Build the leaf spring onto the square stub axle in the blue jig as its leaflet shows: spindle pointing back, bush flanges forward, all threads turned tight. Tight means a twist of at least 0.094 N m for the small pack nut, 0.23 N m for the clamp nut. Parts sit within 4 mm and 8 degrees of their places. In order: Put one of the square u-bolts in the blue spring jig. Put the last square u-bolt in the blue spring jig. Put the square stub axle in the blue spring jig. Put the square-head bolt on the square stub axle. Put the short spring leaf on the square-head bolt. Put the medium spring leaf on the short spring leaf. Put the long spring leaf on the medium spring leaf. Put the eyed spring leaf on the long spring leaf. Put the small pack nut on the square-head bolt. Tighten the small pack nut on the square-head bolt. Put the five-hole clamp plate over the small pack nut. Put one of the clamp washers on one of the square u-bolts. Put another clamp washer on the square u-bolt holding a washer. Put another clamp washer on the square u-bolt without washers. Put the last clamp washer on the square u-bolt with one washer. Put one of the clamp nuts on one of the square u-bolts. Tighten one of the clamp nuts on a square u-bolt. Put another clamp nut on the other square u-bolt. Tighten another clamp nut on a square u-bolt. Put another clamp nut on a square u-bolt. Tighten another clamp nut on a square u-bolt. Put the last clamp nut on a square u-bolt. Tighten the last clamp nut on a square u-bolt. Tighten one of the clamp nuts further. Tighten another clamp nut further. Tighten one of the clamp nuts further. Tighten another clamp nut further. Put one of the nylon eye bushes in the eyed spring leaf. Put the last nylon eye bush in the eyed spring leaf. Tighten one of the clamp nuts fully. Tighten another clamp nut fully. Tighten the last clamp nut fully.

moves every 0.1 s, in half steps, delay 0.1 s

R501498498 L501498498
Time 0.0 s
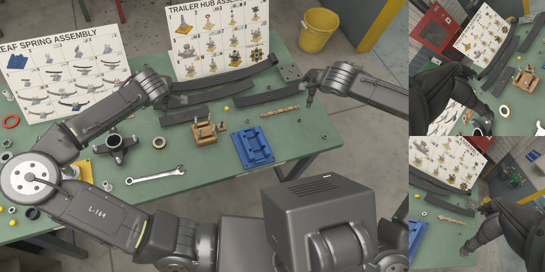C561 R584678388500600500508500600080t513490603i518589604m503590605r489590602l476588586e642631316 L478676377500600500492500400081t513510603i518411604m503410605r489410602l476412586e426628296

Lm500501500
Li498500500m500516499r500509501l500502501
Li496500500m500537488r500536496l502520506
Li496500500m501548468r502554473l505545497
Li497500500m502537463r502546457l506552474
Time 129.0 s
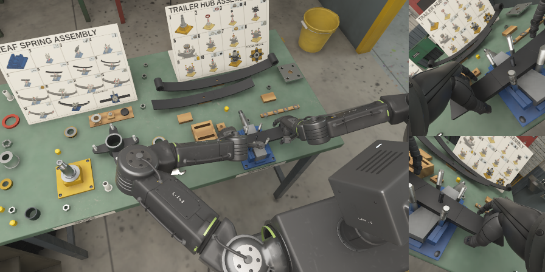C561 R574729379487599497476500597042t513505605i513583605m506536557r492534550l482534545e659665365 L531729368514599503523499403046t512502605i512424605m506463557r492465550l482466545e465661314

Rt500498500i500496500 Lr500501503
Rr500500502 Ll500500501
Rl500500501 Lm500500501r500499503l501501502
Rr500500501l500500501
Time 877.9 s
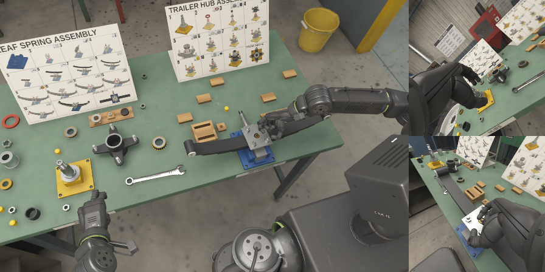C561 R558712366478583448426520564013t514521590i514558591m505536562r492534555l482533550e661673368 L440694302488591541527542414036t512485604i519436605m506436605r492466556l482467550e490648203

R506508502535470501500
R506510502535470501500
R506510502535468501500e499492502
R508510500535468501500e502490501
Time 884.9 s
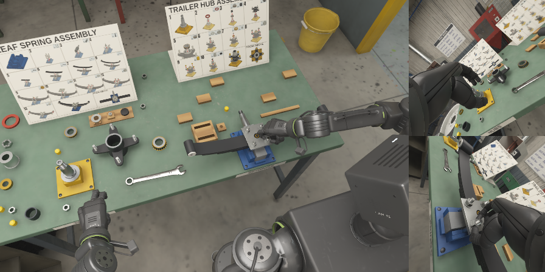C561 R561724369493600504412492546006t513526591i515552592m505537553r491535547l482535543e660680367 L440694302487591541527542414036t512485604i519436605m506436605r492466556l482467550e489648203

R500500500500532500500
R500500500502524501500
Rt508524482r500501499
hold
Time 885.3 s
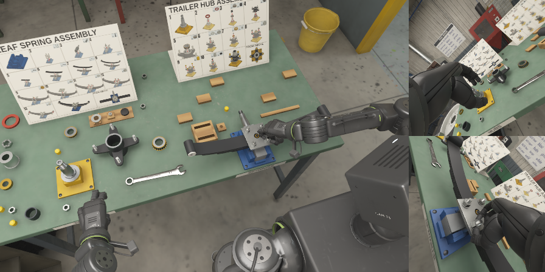C561 R561724369494600505420492560006t510526591i515552592m505537553r491535547l482535543e658681368 L440694301487591541527543414036t512485604i519436605m506436605r492466556l482467550e490648203

hold
R501500503500514500500
R501500504497526501500e481496507
R501500504497534501500e473488512
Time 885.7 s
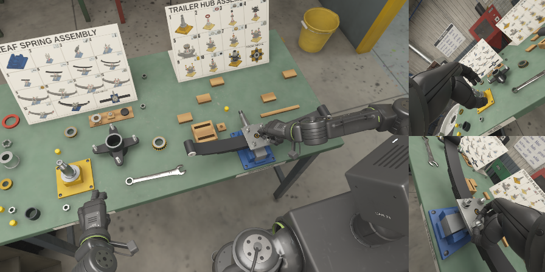C561 R561724369494600505423492563006t510526591i515552592m505537553r491536547l482535543e657682368 L440694301487591541527543414036t512485604i519436605m506436605r492466556l482467550e489648203

R503500505500534500500e470478516
R503500505502526501500
Rt512524482i505478483
hold
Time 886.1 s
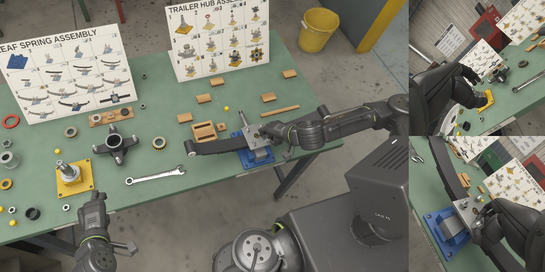C561 R561724369495600505434493575005t508526591i516552592m505537553r491536547l482535543e652679370 L440694301487590541527543414036t512485604i519436605m506436605r492466556l482467550e490648203

hold
R503500505500502500500
Rt513524481
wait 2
R505502506500510500500e492492504
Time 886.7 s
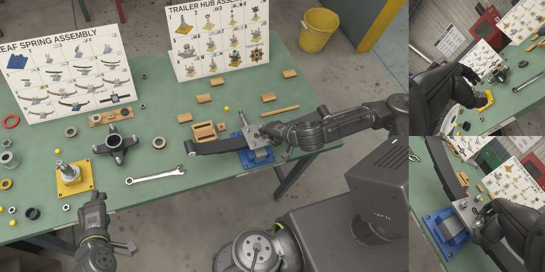C561 R561724369495600506436492577006t509526591i516552592m505537553r491536547l482535543e652679370 L440694301487590541527543414036t512485604i519436605m506436605r492466556l482467550e490648203

R506502506500520500500e484480510
R506502506500526500500e469450518
R506502506500528500500e464428522
Re472438516
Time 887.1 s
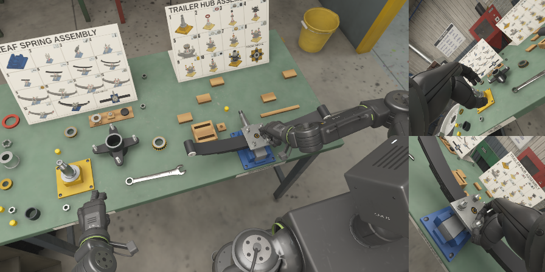C561 R561724369496600506443493582006t510526591i516552592m505537553r491536547l482535543e649676372 L440694301488590541527543414036t512485604i519436605m506436605r492466556l482467550e490648203

R508502507500512500500t512525480i505478484
hold
hold
hold
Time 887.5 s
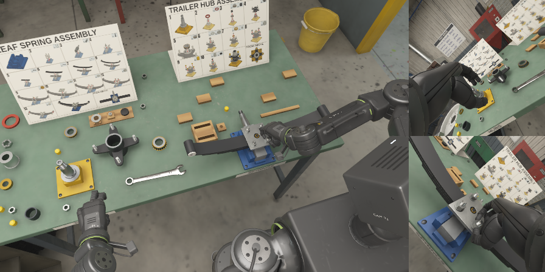C561 R562724369496600506449493586006t512526591i515552592m505537553r491536547l482535543e646668374 L440694301488590541527543414036t512485604i519436605m506436605r492466556l482467550e490647203

R492498498501514503500t505525481i505480486e462456509
R487498494501526503500e433414512 Le501502498
R489498494502534501500e413392508
R490498497500534500500t500523483i505479483e413404498
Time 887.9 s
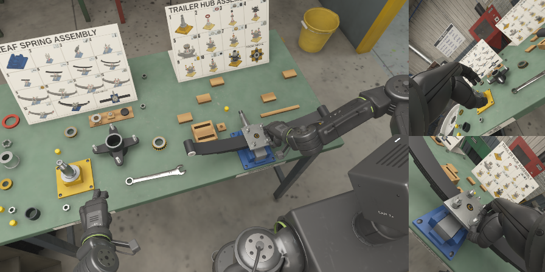C561 R563724370495600507455492589005t518526591i515550591m505537553r491536547l482535543e643662375 L441693302487591541527543414036t512485604i519436605m506436605r492466556l482467550e490648203

R492498500501524498500e440434498
R492498500
hold
R492498500502502501500
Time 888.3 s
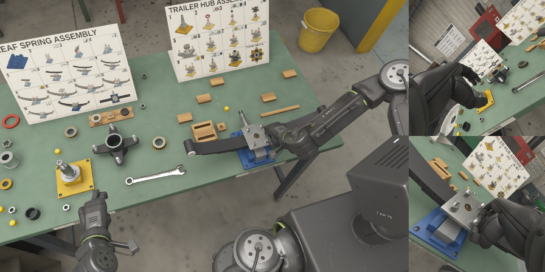C561 R563724370497600507469492595004t515526591i515550592m505537553r491536547l482535543e632649375 L440693302487590541527543414036t512485604i519436605m506436605r492466556l482467550e489648203

hold
hold
R487498500500492500500t503520489i504483488e494490498
R484496499501486498500t501507497i501493497e492480498
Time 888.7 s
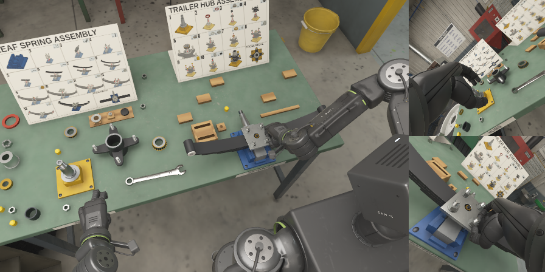C561 R563724370497600508470492595004t514526591i515550592m505537553r491536547l482535543e632649375 L440693302487590541527543414036t512485604i519436605m506436605r492466556l482467550e489648203

R484496499501482498500t500499500i500501500e495474496
R488498498501482498500e495474494
R492498498500484500500t503498499i500502499e500480494
R494498498500486500500i500502500
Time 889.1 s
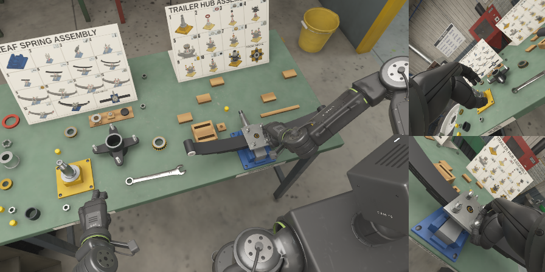C561 R561724370497600507463492592007t511525592i515551592m505537553r491536547l482535543e631645374 L440694302487591541527543414036t512485604i519436605m506436605r492466556l482467550e489648203

Rt503495499i499505499m500500501r500499501l500500501
Rt502496499i499506500m500499505r500498503l501498502
Rm500499506r500499505l500499504
R504498499t500500499i500502500m500499506l500499503
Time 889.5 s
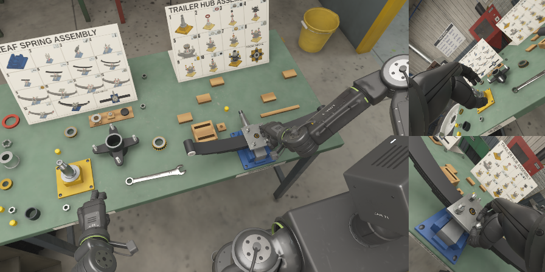C561 R560724369497600507456492589014t514520591i514556591m505537554r492535548l482534544e632644374 L440694301488591541527542414036t512485604i519436605m506436605r492466556l482467550e490648203

R504490499t499501500m500500505r500500502
R503482499t499502500m500500503r500500503l500500501
R503474499m500500502l500500501
R503472499l500500501
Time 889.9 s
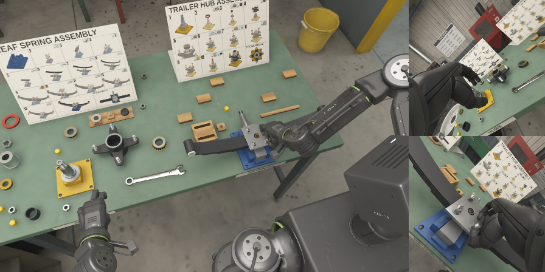C561 R560722370497600507456492589014t514520590i514558592m505536561r492534552l482533547e632643373 L440694302488591541527542414036t512485604i519436605m506436605r492466556l482467550e490648203

R503478499r500500502l500500501
R503488499l500500501
R503494499l501500501
Rl501500501
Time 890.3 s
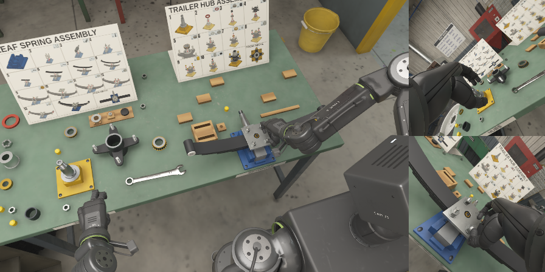C561 R560719370497600507456492589013t514521590i514558592m505536562r492534554l481533548e634641373 L440694302488591541527543414036t512485604i519436605m506436605r492466556l482467550e490648203

Rl501500501
R503498499l500500501
hold
Rl500500501
hold
R503498499500498500500
R503498499500486500500
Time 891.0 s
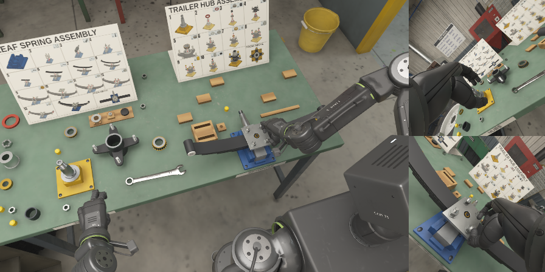C561 R560718370497600507456492589013t514521590i514558592m505536562r492534555l482533550e634640373 L440694302488591541527542414036t512485604i519436605m506436605r492466556l482467550e490648203

R503498499500472500500
R505500497500464500500e535492496
R505500497499460502500
R505500497499460502500
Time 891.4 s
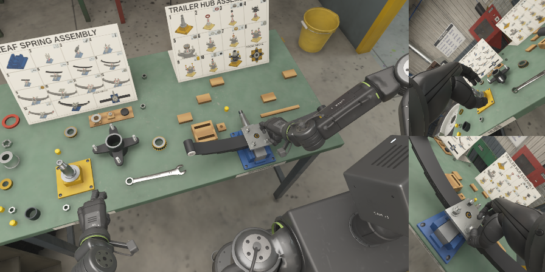C561 R560718369496600506442492581013t514521590i514558592m505536562r492534555l482533550e637640372 L440694302488591541527542414036t512485604i519436605m506436605r492466556l482467550e490648203

R504498499499460502500
R504498499500460500500e532488493
R504498499500460500500
R505500497500460500500
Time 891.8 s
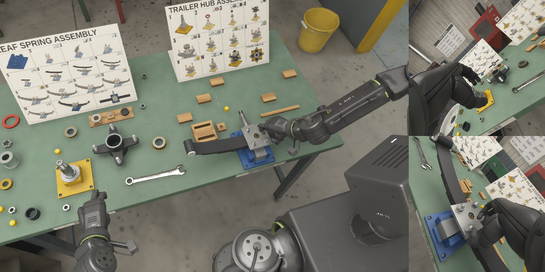C561 R561718369494600505424492564013t514521590i514558592m505536562r492534555l482533550e644639371 L440694302488591541527542414036t512485604i519436605m506436605r492466556l482467550e490648203

R505500497499464502500e533510496
R503502499499476502500
hold
hold
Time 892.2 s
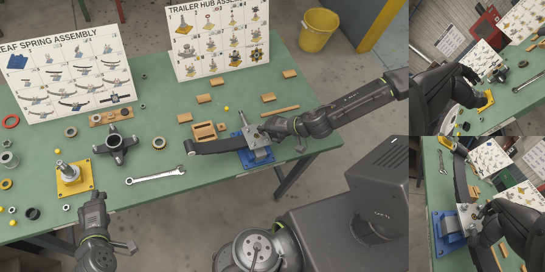C561 R561719369493600504413492548013t514521590i514558592m505536562r492534555l482533550e648639370 L440694302488591541527542414036t512485604i519436605m506436605r492466556l482467550e490648203

hold
hold
R505512497
R505524497500502500500
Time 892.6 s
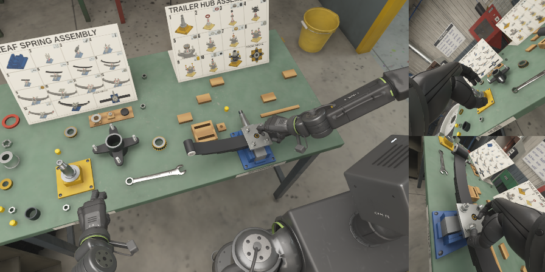C561 R561719369493600504413492548013t514521590i514558592m505536562r492534555l482533550e649639370 L440694302488591541527542414036t512485604i519436605m506436605r492466556l482467550e490648203

R504530499500504500500
R503524499
R503516499
hold
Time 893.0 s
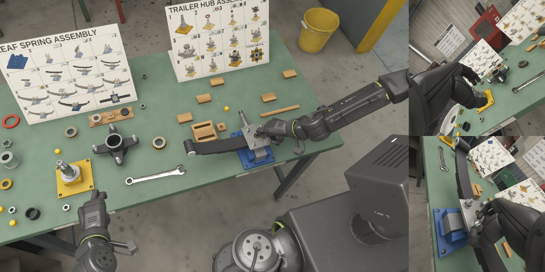C561 R561723369493600504413492549013t514521590i514558592m505536562r492534555l482533550e648644372 L440694302488591541527542414036t512485604i519436605m506436605r492466556l482467550e490648203

hold
Rm500501501
Rt500505500i500495500
hold
Rt501504500i501495500
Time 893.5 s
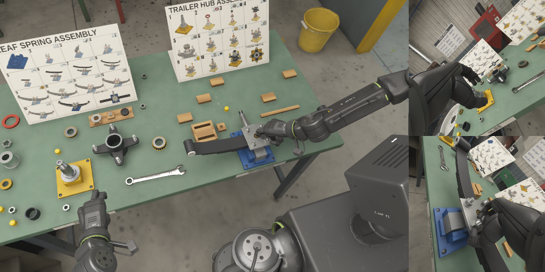C561 R561724369493600504413492549012t514522590i514557592m505537562r492534555l482533550e648645372 L440694302488591541527542414036t512485604i519436605m506436605r492466556l482467550e490648203

Rt501502500i501495500
Rt500497500i500497500
Rt501507496i502491495m500500499r500500499l500500499
Rt502517491i504483489m500500497r500500497l500500498
Rt503524485i505478482
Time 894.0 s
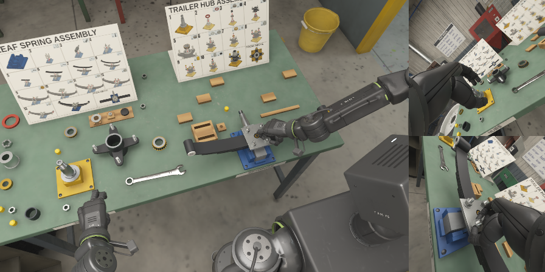C561 R561724369493600504413492549007t514525590i515552591m505537562r492534555l482533549e648645372 L440694302488591541527542414036t512485604i519436605m506436605r492466556l482467550e490648203

Rt503520489i504481487m500500497l501500498
Rt503521488i505480487m500500497r500500498l501501498
Rt503523486i505478484r500500498
Rt504525484i506476482m500500497r500500498l500500498
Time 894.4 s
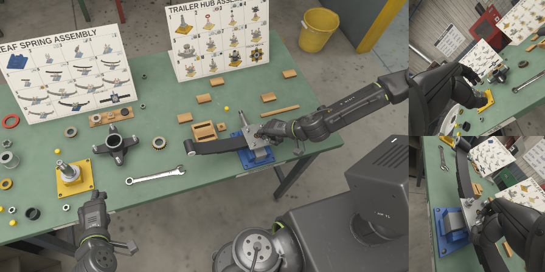C561 R561724369493600504413492549006t514526590i515552592m505537558r492534552l482533547e648644372 L440694302488591541527542414036t512485604i519436605m506436605r492466556l482467550e490648203

R503500499i506476481r500500498l500500498
Rm500500498r500500498
Rt504524483m500500498r500500498l500500498
hold
hold
Rm500501498r500501499l500501499
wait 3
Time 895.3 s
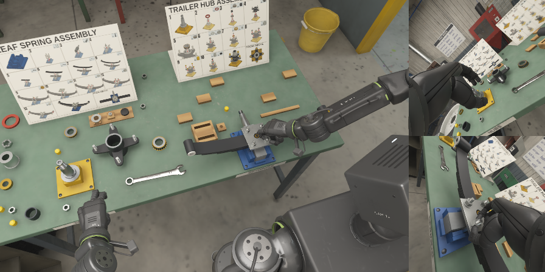C561 R561724369493600504413492549006t514526591i515552592m505538553r492535548l482535543e648644372 L440694302488591541527542414036t512485604i519436605m506436605r492466556l482467550e490648203

Rr500501499
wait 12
R501500498500510500500
R501502498500520500500
R501502498502526501500
R501502498502526501500
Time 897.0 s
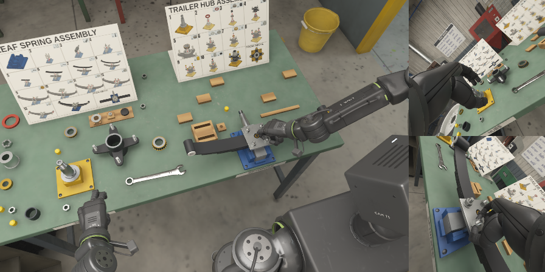C561 R561724369494600504416493553006t514526591i515552592m505538552r492536547l482535543e648645372 L440694302488591541527542414036t512485604i519436605m506436605r492466556l482467550e490648203

R502502501502528501500
R502502501500526500500e484510505
R502502501500518500500
hold
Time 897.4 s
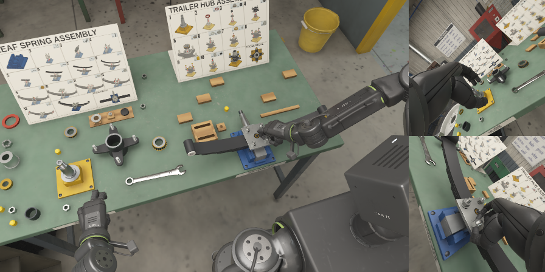C561 R561724369494600505425492566006t512526591i515552592m505538552r492536547l482535543e645647373 L440694301488591541527543414036t512485604i519436605m506436605r492466556l482467550e490648203

R504502501499504502500
hold
hold
R503502503500510500500
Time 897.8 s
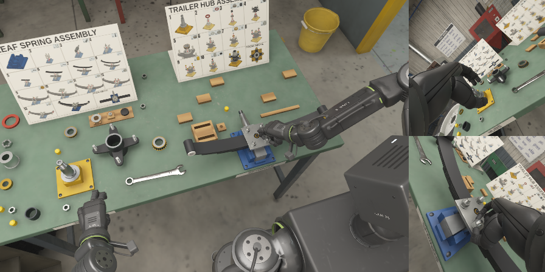C561 R561724369494600505428492569006t511526591i516552592m505538552r492536547l482535543e645648373 L440694301488591541527543414036t512485604i519436605m506436605r492466556l482467550e490648203

R505502504502518501500
R505504504502526501500
R505504504500526500500e482508505
R505502504500518500500t509524482
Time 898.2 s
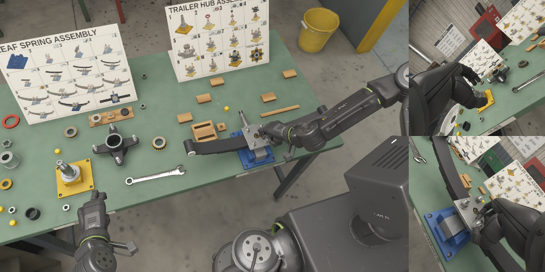C561 R561724369495600506433492574006t510526591i516552592m505538552r492536547l482535543e643649374 L440694301488590541527543414036t512485604i519436605m506436605r492466556l482467550e490648203

hold
hold
hold
R506504506499498502500t509520488i503480488
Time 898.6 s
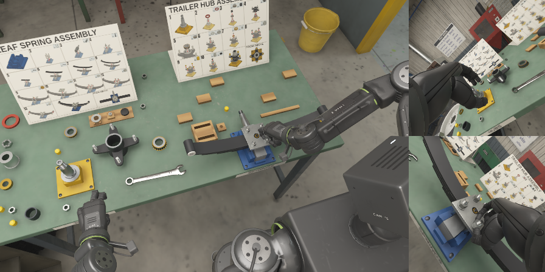C561 R561724369495600507439492579006t509527591i516552592m505538552r492536547l482535543e641649374 L440694301488590541527543414036t512485604i519436605m506436605r492466556l482467550e490648203

R508504507499492502500t503507497i500492497
R508504509499488502500t500499500i500501500
R508504507499486502500t499498500
R506504506500486500500i500502500
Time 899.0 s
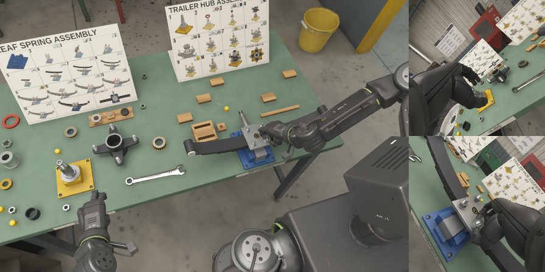C561 R561724369494600506435492575007t510526591i516552592m505538552r492536547l482535543e643649374 L440694301488590541527543414036t512485604i519436605m506436605r492466556l482467550e490648203

R504502501500488500500t499497500i500503501
R503502499500492500500t500494500i499506500m500500501r500499501l500500501
Rt503494501i499504500m500499505r500498503l500499503
Rt505495501r500499505
